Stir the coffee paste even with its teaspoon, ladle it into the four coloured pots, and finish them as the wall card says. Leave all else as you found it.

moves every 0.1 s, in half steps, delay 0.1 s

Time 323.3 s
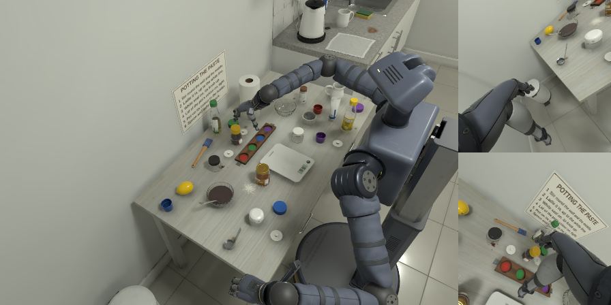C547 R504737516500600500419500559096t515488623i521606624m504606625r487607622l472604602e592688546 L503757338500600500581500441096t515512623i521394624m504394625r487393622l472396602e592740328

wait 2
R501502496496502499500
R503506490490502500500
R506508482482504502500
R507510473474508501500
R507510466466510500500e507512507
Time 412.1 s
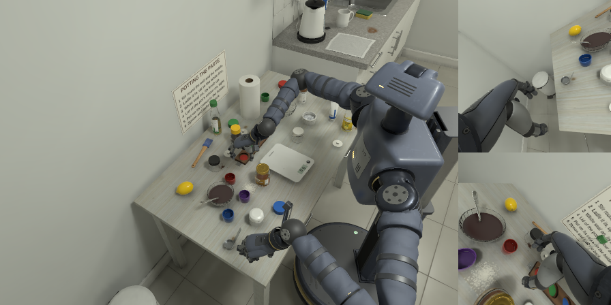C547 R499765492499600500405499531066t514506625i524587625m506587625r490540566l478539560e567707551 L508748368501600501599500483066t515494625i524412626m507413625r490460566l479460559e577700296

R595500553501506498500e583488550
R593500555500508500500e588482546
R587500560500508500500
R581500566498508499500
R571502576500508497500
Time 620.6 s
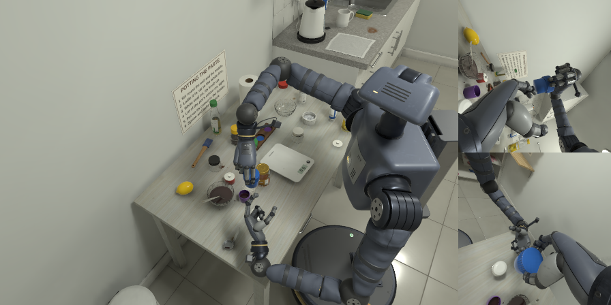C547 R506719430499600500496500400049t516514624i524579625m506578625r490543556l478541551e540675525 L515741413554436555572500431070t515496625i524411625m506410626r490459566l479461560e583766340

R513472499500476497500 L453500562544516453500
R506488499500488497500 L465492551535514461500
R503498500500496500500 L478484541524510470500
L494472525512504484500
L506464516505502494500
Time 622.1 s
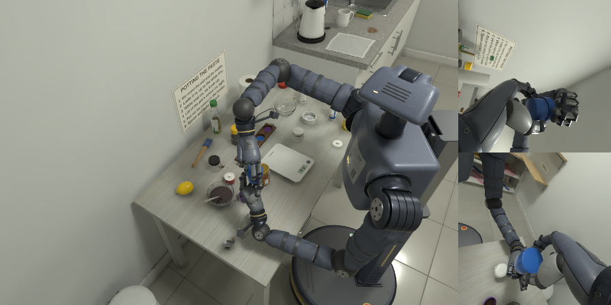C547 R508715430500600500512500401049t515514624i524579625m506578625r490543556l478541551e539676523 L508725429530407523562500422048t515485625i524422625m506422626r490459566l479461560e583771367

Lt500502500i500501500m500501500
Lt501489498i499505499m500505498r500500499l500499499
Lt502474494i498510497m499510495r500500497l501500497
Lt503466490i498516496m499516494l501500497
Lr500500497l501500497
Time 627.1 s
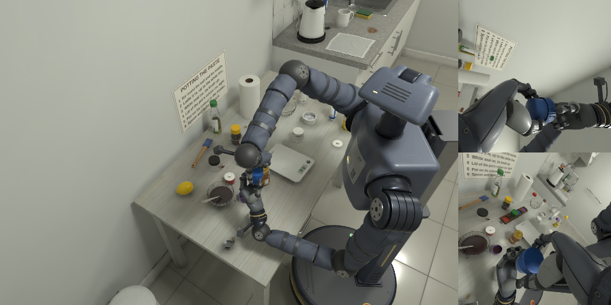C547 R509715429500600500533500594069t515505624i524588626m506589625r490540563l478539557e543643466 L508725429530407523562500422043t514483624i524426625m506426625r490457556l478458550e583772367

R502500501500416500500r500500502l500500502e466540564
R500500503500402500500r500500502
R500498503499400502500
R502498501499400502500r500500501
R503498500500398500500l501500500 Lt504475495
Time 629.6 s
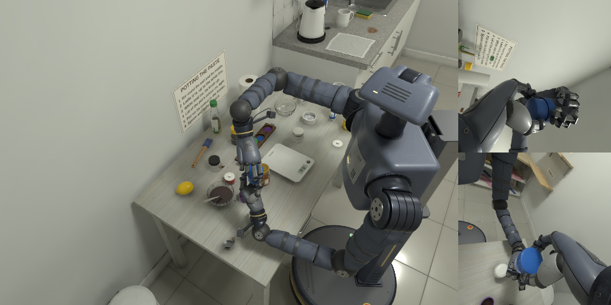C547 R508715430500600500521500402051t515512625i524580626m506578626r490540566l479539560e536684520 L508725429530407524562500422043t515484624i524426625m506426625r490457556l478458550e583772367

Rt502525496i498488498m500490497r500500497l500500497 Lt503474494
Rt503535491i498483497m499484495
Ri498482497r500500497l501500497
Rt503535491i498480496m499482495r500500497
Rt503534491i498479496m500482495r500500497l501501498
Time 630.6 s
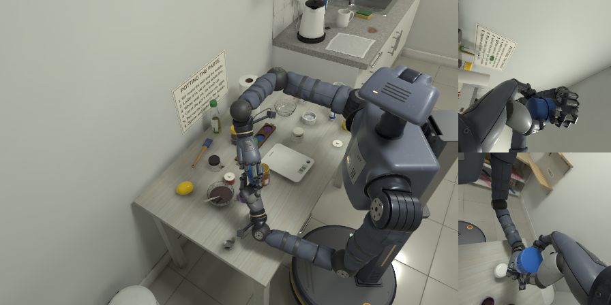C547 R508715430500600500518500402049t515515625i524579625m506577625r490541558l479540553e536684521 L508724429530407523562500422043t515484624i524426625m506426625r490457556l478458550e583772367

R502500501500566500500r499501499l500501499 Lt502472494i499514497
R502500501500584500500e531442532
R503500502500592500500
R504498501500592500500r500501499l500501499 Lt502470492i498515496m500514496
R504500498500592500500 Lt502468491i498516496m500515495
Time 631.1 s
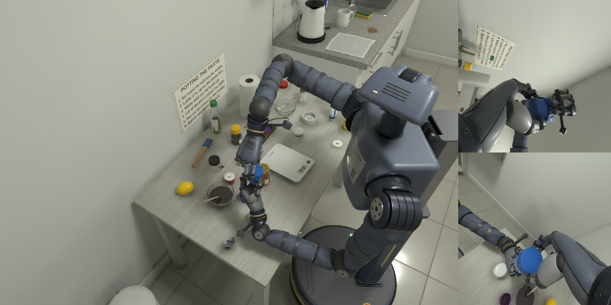C547 R508715430500600500453501412049t514515625i524579625m506577625r490542557l478541552e542674528 L508725429530407523562500422043t515484625i524426625m506426625r490457556l478458550e583772367

R501500498500594500500
R501500498500598500500e490440446 Lt503464490i498518496m500516495
R502500497500602500500 Lt502465490
R502500497502604501500 Lt502467490i499517496m500515495
R502500497503606500500t507535491r500501500e478454398 Lt502464489i499518495m500516494
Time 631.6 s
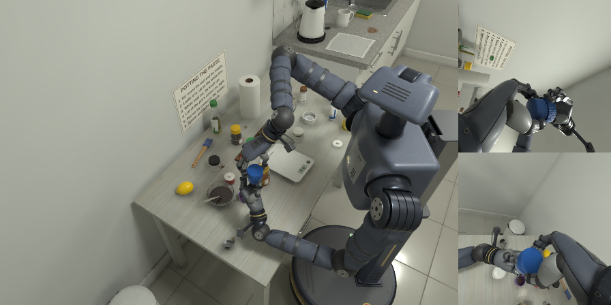C547 R509715430500600499402500480049t512515624i524579625m506578625r490542556l478541551e542659518 L508724429530407523562501422042t515483624i523426625m506426625r490457556l478458550e583771367

R501500496503606500500e486448389
R501500496503606500500 Lt502465490
R502500497500606500500e489480399
R501502498501608498500e496484403
R501502498501608498500t508535491e507474404
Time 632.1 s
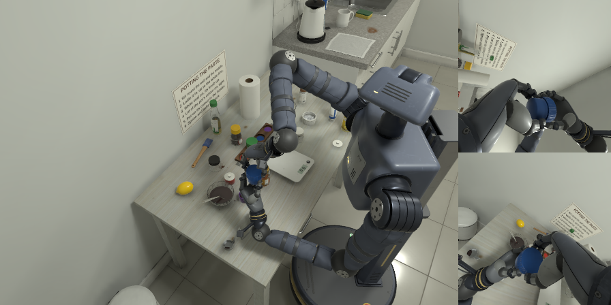C547 R509716430500600499427501569049t513515624i524579625m506577625r490543556l478541551e538649493 L508725429530407523562500422042t516483624i524426625m507426625r490457556l478458550e583771367

R501500496503606500500
R501498496501602498500e475546450 L503496500500498500500
R500500497501590498500
R499504502500578497500t509535490e495512466 Lt498465490
R500504500500570497500e535448441
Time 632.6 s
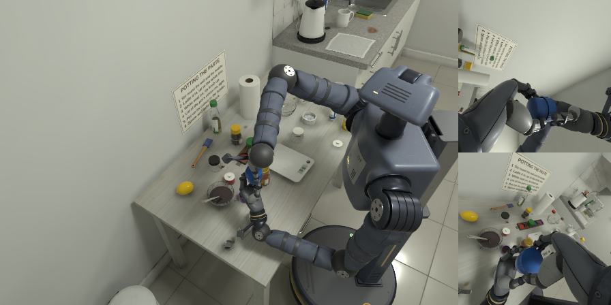C547 R509716429500600500507500600049t512515624i524579625m506577625r490543556l478541551e535653476 L508725429529407523562500422042t518483624i523426625m507426626r490457556l478458550e583772367

R502500497501564498500e557428425
R502498494500552500500e552448431
R500498497498530499500t510536491
hold
Re502498494
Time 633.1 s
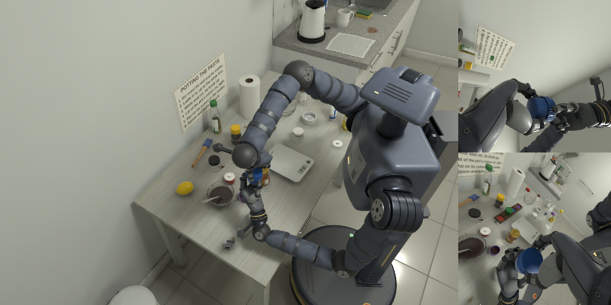C547 R509716429500600500547500588049t513514624i524579625m506577625r490543556l478541551e545641463 L508724429529407523562500422042t517482624i523425625m507426626r490457556l478458550e583772367

Rt511536490m499482495 Lt497466490i499519496m499517494
hold
R501500498500500500500
hold
hold
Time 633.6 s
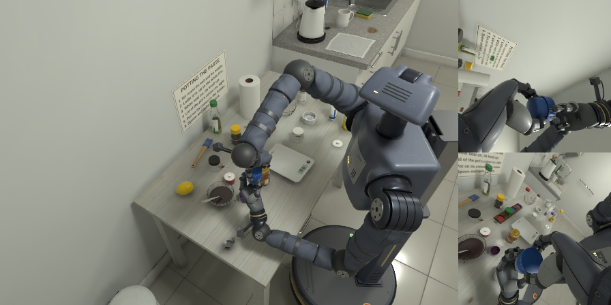C547 R509716429499600500547500589049t514514624i524579625m506577625r490543556l478541551e545640462 L508725429529407523562500422042t517482624i523425625m507425626r490457556l478458550e583771367

hold
hold
Lt496467490
Rt507524495i498488498m500489497
Rt502506500i500497500m500497500
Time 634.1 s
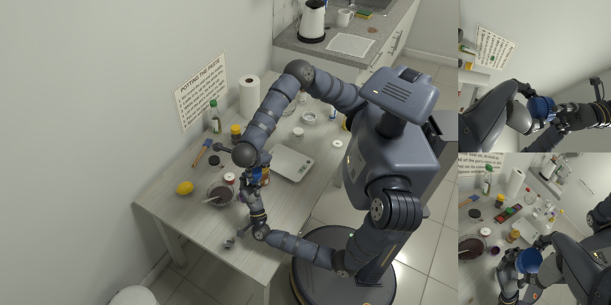C547 R509716429499600500547500589049t514514624i524579625m506577625r490543556l478541551e545640462 L508725429529407524562499422042t517482624i523425625m507425626r490457556l478458550e583771367

Rt500499500i500501500m500501500
Rt501498500i500502500m500502500
Rt502497500i500504500m500503500
Rt502494500i500505500m500503500r500500501l500500501 Lt503468491m499520493
Rt501491500i500509500m500509499r500498503l500500503 Lt505472493i499515497m499517494
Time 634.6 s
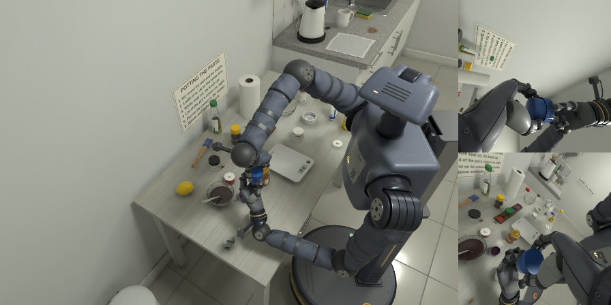C547 R509716430499600500547500588057t514510624i524583625m506582626r490543556l478541551e545640462 L508724429529407523563500422042t509482624i524426625m507424626r490457556l478458550e583771367

Rt501495500i500505500m501509499r500497504l500499503 Lt506477495i499512497m499515495
Rm501505499r500497504l501498505
Rt501501500m500499500r500499506l500499503 Lt505476495i498512498
R501500498500494500500l500500503 Lt505475495m499514496
R501500498500476500500t500501500l500500502e491506516 L500500500
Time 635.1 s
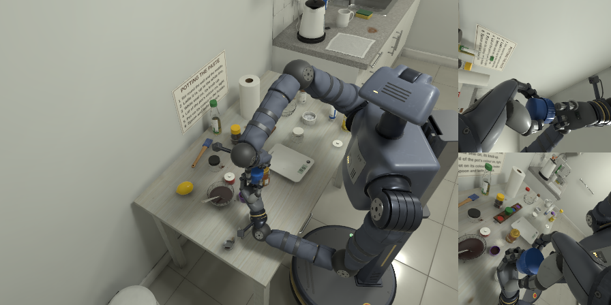C547 R509716429500600500547500588070t515505624i524589625m506589625r490540563l478540556e545641462 L508724429529407523563500422043t512483624i524426625m507425626r490457556l478458550e584771367

R501500498500454500500r500500502e481514533
R502502501500428497500r500500501l501500501e470524555
R502502501500410497500l501500501e463536572
R502500501499404502500 Lt505474494m499513496
R499498502499404502500l500499501
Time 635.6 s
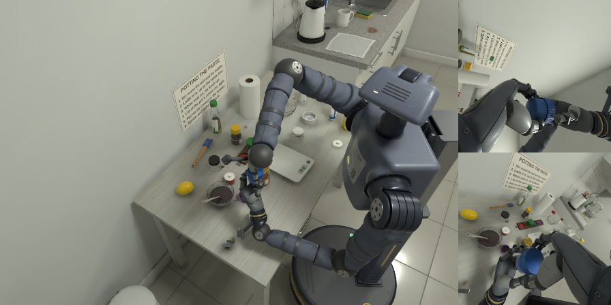C547 R509716429501600500490501599069t515505624i524589625m506588625r490540566l479540559e540646473 L508724429529407523563500422043t513484624i524427626m507426626r490457556l478458550e584771367

R502496501499404502500e516476553
R502498501500404500500
R500500503500402500500e505502578
R500502503500402500500
R500500503500404500500
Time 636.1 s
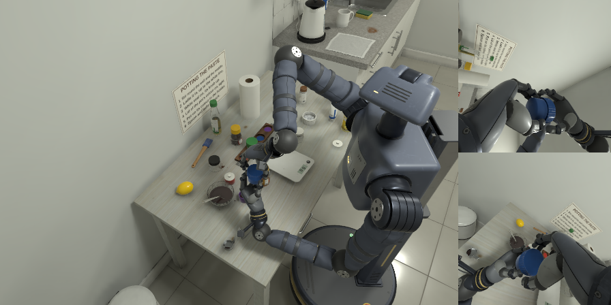C547 R509716429501600500416501554069t515505624i524589625m506588625r490540566l478539560e541643490 L508724429529407523563500422043t515483624i524426626m506426626r490457556l478458550e584772367

R499500502500404500500
R499500502500404500500e514534597
R499500502500402500500
R499500502498402499500e517548586
R499500502498404499500
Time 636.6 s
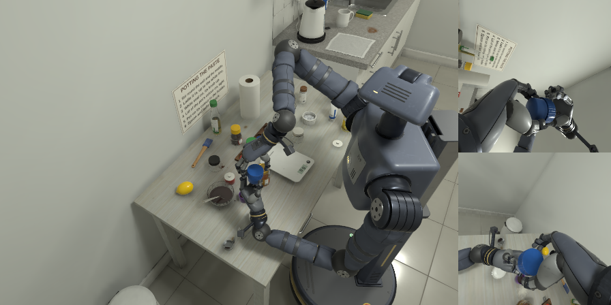C547 R509716430500600501405501468069t515505624i524589625m506588625r490540566l478539560e544651514 L508724429529407523563500422043t515483624i524426626m506426626r490457556l478458550e584772367

R499500502498410499500
R497500500500416500500
R496500499499428502500
R497500500497444500500t500503500i500496500m500497500e493536510
R500500500498468499500t500512500i500488500m500488500
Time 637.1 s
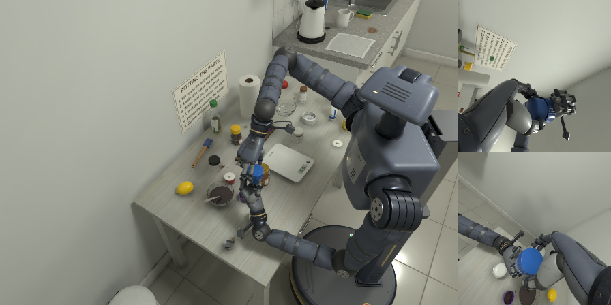C547 R508716430500600500452500412068t515505624i524588625m506588625r490540566l478539560e545665527 L508724429529407523563500422043t515483624i524426626m506426626r490457556l478458550e584772367

R500500500500488500500t500512500i500488500
Rt500511500i500488500m501488500
Rt500503500i499498500m501500500
R500500500t501517498i499492499m500495498r500501498l500501498
Rt502531493i498486497m499489496r500500497l501500497
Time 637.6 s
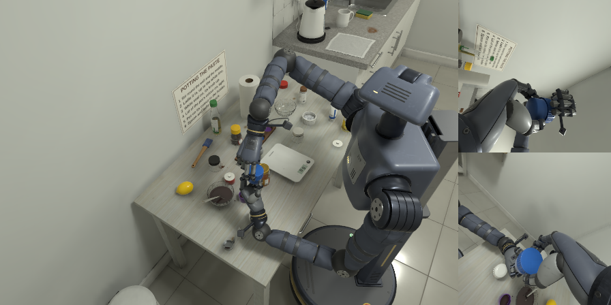C547 R508716430500600500461500408052t515512625i524579626m507578626r490540566l478539559e544668527 L508725429529407523563500422043t515483624i524426626m506426626r490457556l478458550e584772367

Rt503534492i498483497m499486496r500500497l501501497
Rt503536490i498480496m500483495r500500497l501501498
Rr500500497l501500498
Rr500500497l500500498
Rr500500497l500500498
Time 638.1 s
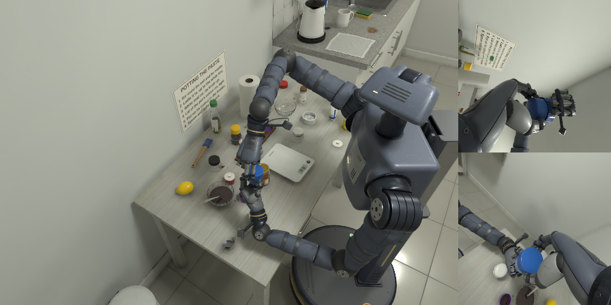C547 R508716430500600500461500408049t515515624i524579625m506578625r490540561l479540555e544668527 L508724429529407523563500422043t515483624i524426626m506426626r490457556l478458550e584772367

hold
Rr500501498l500501498
R500500500500514500500
R500500500500532500500
R503500500500552500500r499501499l500501499 Lt502473494i499514497
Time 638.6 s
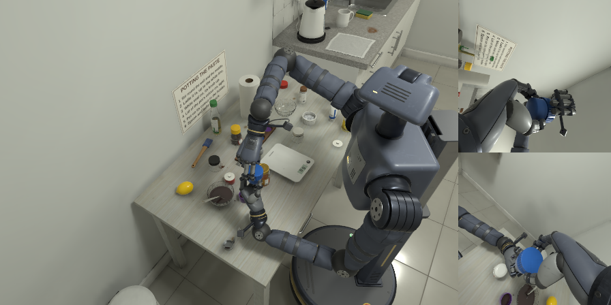C547 R508716430500600500454500411049t514515624i524579625m506578625r490541558l479541552e544667527 L508725429529407523563500422043t516483624i524426626m506426626r490457556l478458550e584772367

R503500500500570500500t506535490 Lt501470492i499516496m500514495
R503500500500578500500 Lt501467490i498518495m500516494
R503502500500578500500r500501499l500500499e498446454 Lt501465490i498519495m500517494
R501502498500566500500
R501500498500552500500t507535491r500501499
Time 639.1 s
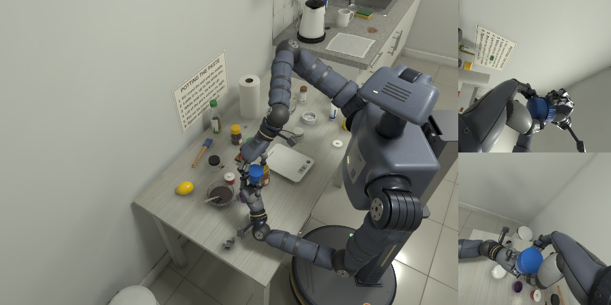C547 R509716430500600500411500454049t513515624i525579625m507578625r490542556l478542551e546655522 L508725429529407523562500422042t517483624i523426625m506426626r490457556l478458550e583772367

R501500498501540498500
R500500500501534498500
R502500501500532500500t508535490r500501500
R503502500500532500500
R501502498500532500500e497480466
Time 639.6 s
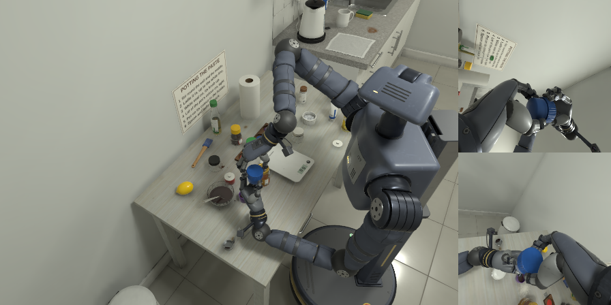C547 R509716430500600500401500487049t514515624i525579625m507578625r490543556l478542551e544650513 L508724429529407523562500422042t517483624i523426625m507426626r490457556l478458550e583771367

R501500498501530498500 Lt500465490
R501500498503530500500t508535490m499483495
R501500498500530500500
R501500498500532500500
R501500498500532500500
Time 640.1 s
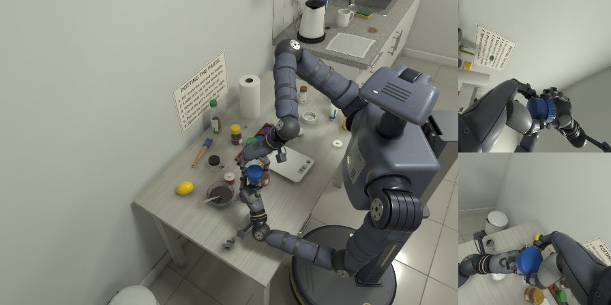C547 R509716430500600500401500514049t514515624i525579625m506578625r490543556l478542551e543646505 L508725429529407523562500422042t517483624i523426625m507426626r490457556l478458550e583771367

R501500498500532500500
R501502498500532500500 Lt498465490i500518496
R501502498501530498500
R500500500501530498500t510535490i497480496
R500500500500532500500e500490466
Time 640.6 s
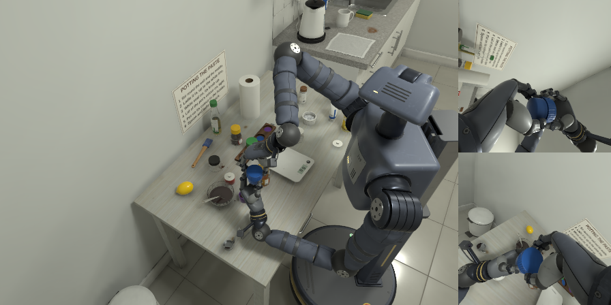C547 R509716430500600500409501541049t513515624i525579625m506578625r490543556l478542551e542645497 L508725429529407523562500422042t517483624i524426625m507427626r490457556l478458550e583771367

R500500500500532500500
R501502498500532500500
R501502498500532500500 Lt495465490m499516494
R500502500501526498500t512535490
R500502500501518498500
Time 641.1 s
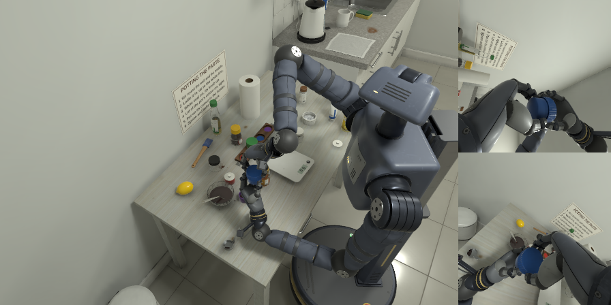C547 R509716429500600499422500563049t512515624i525579625m507578625r490543556l478542551e541643490 L508725429530407523562500421042t519483624i524426625m506427626r490457556l478458550e583771367

R500500500500514500500t514535490
R502500501500514500500 Lt493465489
R500502500500514500500
R500502500500514500500
R501502498501514498500 Lt492466490
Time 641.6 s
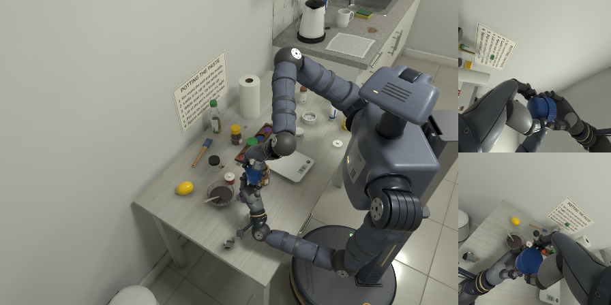C547 R509716429500600500429500571049t513515624i525579625m507578625r490543556l478542551e541643487 L508725429529407523561500421042t519483624i523425626m505427626r490457556l478458550e583771367

R501500498501514498500t514536490
R500500500500514500500
R500502500500514500500 Lt491466490
R500502500500514500500
R500500500500514500500t515536490i496480496m498482495
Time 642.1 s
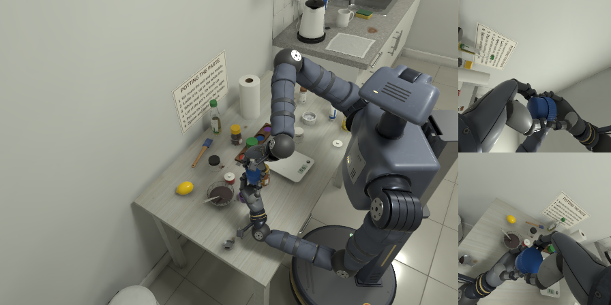C547 R509716429500600500436500577049t513515624i525579625m507578625r490543556l478542551e540644485 L508725429529407523561500421042t519483624i524425626m505427626r490457556l478458550e583771367

R500500500500514500500 Lt489466490
R500502500501514498500
R500502500501514498500
R500502500500514500500
R500500500500516500500t516536490 Lt488466489
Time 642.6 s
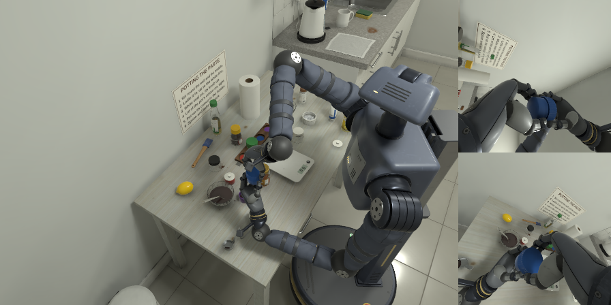C547 R509716429500600500443500582049t513515624i524579625m506578625r490543556l478542551e540644483 L508725429530407523561500421041t519483624i524425626m505428626r490457556l478458550e583771367

R502500501500516500500
R502502501500516500500
R500502500501516498500 Lt487466489m502515494
R500502500500516497500t518536489
R500500500498516499500
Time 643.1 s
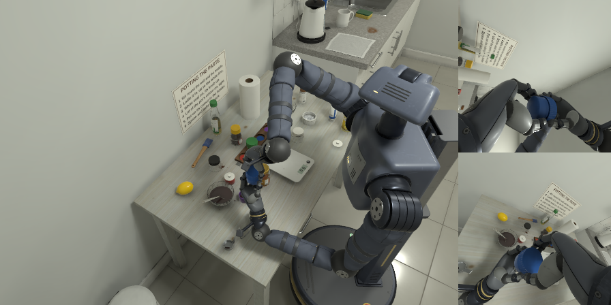C547 R509716429500600500451500587049t519514624i524579625m505576625r490543556l478542551e540645481 L508725429530407523561500421037t510480624i524425626m506430625r490457556l478458550e583771367

R500500503500514500500t501537490m500490497 Lt505479494i497525493m500511496
R501500506503512500500t490535492m501495498 Lt514491500i498519496m499506500
R501500506503510500500t486535492 Lt513500503i498516497m499502502
Rt485535493i500482497 Lt512505504i498512498m500498502
Rt485535492 Lt510508504i498510498m500496502
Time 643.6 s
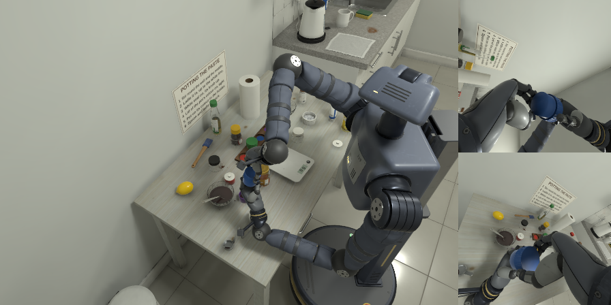C547 R509716428500600499459501591046t531513624i522578625m505571625r490543556l478542551e539645479 L508725430529407524562500422005t506457619i525431626m506444622r490457556l478458550e583771367

Lt509510504i499508498m500495502
Rt489535492i499483497 L500500500500500500500t509510504i499506499l500500501
Lm500498501r500501501
Rt493535492m501490497 Lt508503501r500501502l501501502
Lt508498501i500509499m500502500
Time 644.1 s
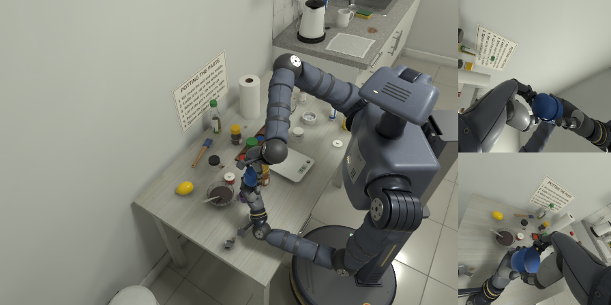C547 R509716428500600498460501592048t520513624i525578625m505574625r490543556l478542551e539645479 L508725431529407524563500422018t507468623i523433626m506438624r490457557l478458551e584772368

hold
Lt508502501i500504499m500498500r500501501l500500501
Lt507513502i500493500m501486502r500501504l501502502
R501504506 Lt506523501i499483499m500479501r500500504l501501506
Lt506523501i501482499m500479500r500501503l500500504
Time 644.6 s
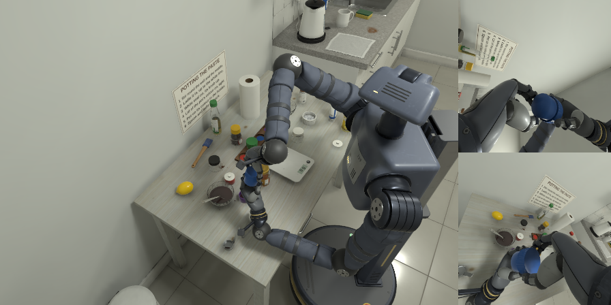C547 R509716429499600499460501592049t517513625i525578625m506575626r490543556l478542551e539645479 L509725431529407524563500422030t508475624i524429626m506431626r490459560l479461554e584772368

R502502501501498498500t499535491m500487495 Lt508517500i499486499r500500502l500500503
Li499494500m500494500r500500502l500500502
R500498500t504534491m500485495 Lt501502500i499499500m500498500r500500502
Rt506535491i497482496 Lt499496500m500502500r500501503
Lt499486500i500509500m500511500
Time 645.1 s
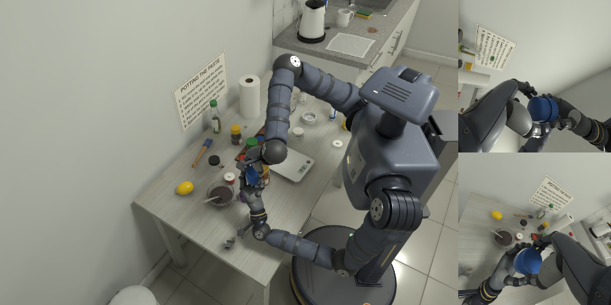C547 R509716429500600500460500592048t512514624i525578625m506577625r490543556l478542551e539645480 L508725430529407524563500422067t516495624i523413626m506414625r490459564l478461559e584771368

Li500511500m500512500
Lt500489500i500511500m500512500
Lt500502500i500512500m500505500
Li500503500m500505500
Lt500492499i500504499m500503499r500500499
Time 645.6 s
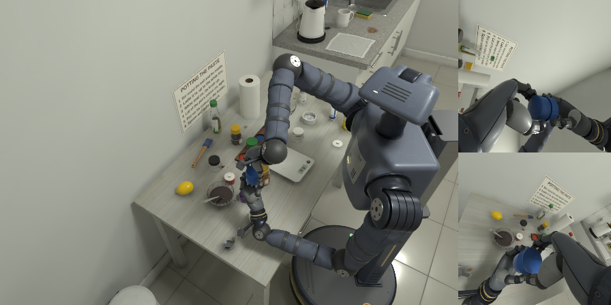C547 R509716429500600500460500591049t514514624i525578625m506577625r490543556l478542551e539645480 L508725430529407524563500422045t515487625i524426626m506428625r490460566l478461559e584771368

Rt505536490i497481496 Lt501477496i499509497m500509496r500500497l501500498
Lt503466492i499516496m500513495
Lt503467491i498517496m499513495r500500497l501500497
Lt503466490i498520495m499515495r500500497
Lt503466490i498521495r500500497l500500498
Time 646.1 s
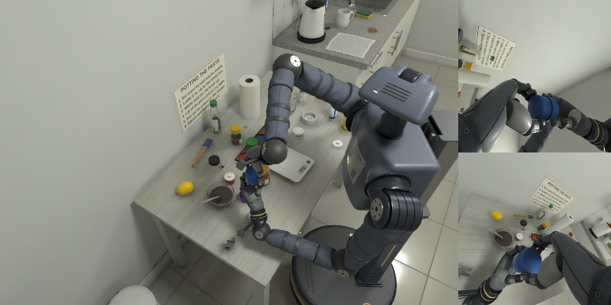C547 R509716429500600500460500591048t515514624i525579625m506577625r490543556l478542551e539645480 L508725430529407524563500422038t515483624i524427625m506433624r490460563l479460556e584771368

Lr500500497l500500498
Rt503532493i497482497m500486497 Lr500500497l500499498
Rt501515498i498492499m500494499 Lt502468491i497520495m500512496r500499497l500499498
Rt500499500i500501500m500501500
Rt500498500i500502500m500501500 Lt502470492i497519495m500510496r500499498l500499498
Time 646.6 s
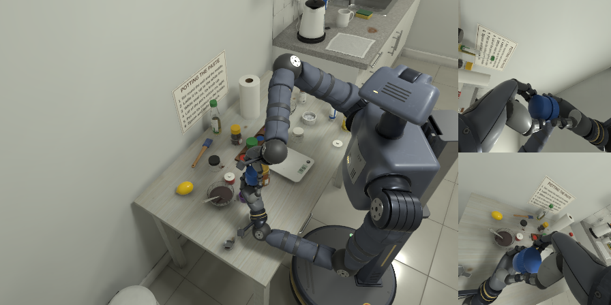C547 R509716429500600500459500591050t515513624i525579625m506577625r490543556l478542551e539645480 L508725430529407524563500422037t515483624i524427626m505435624r490460558l479459553e584771368

Rt500498500i500503500m500502500 Lt502472493i497518495
Rt500497500i500503500m500503500 Lt502473493m501509496r500499499
Rt500492500i500508500m500509500r500499502l500499501 Li498517496m501509497
Rt500494500i499505500m500507500r500498506l501498505 Lr499499499
Rt500498500i499502500r500499504l500499504 Lr499499499
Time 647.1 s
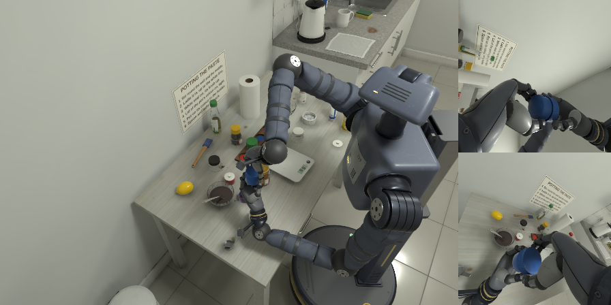C547 R509716429500600500460500591064t515507625i525587626m506585625r490542557l478541552e539645480 L508725430529407524563500422037t515483624i524427626m506434625r490458556l478459551e584771368

Rr500497504l501498504 Lt502473494r500499499
Rt500502500i499499500m500498500r500499505l501499505
Rt500510500i499490500m500490500r500499505
Rt500512500i500488500m500488500
Rt500511500i500489500m500488500
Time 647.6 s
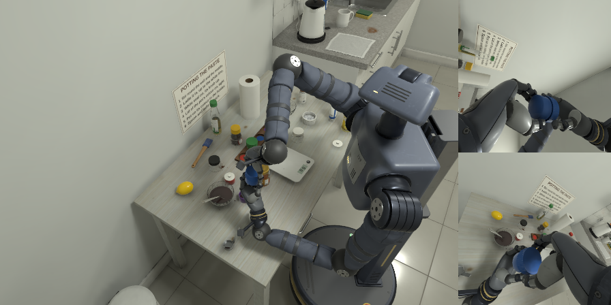C547 R509716429500600500460500591055t515511625i524581626m506581625r490540566l479539559e539645480 L508725430529407524563500422037t515483624i525427626m506434625r490457556l478459551e584771368

Rt501500500i500499500m501500500
Rt501514498i499494499m500495498r500501498l500500499
Rt502528495i498487498m500489497r500500497l500500497
Rt503535491i498482496m499485495r500500497l501500497
Rr500500497
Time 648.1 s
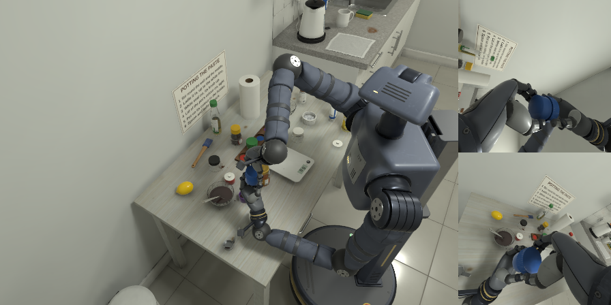C547 R509716429500600500460500591049t515514624i524580626m506577625r490540564l479539558e539645480 L508725430529407524563500422037t515483624i525427626m506434625r490457556l478459551e584771368

Rt503535491i498480496m500482495r500500497l501501497
Rr500500497 Lt503474494
Rm500483495r500500497l500500498
Rr500501497l500500498
Lt503476495i497516497m500508497
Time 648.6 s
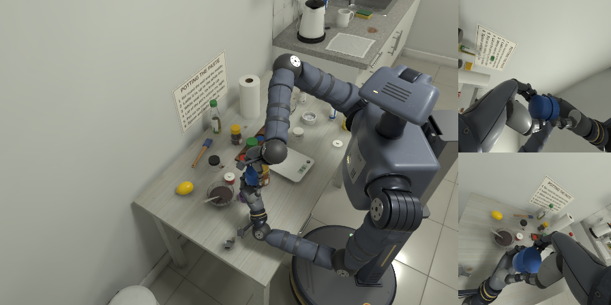C547 R509716429500600500460500591049t515514625i524579625m506576625r490540559l479540554e539645480 L508725430529407524563500422037t515483624i525427626m506434625r490457556l478459551e584771368

Lt501489499i499507499m500504499
Rr499501498l500501499 Lt500501500i500499500m500499500
Lt500501500i500498500m500498500
Lt500502500i500497500m500497500
Rr500502499l500501499 Lt500503500i500497500m500496500
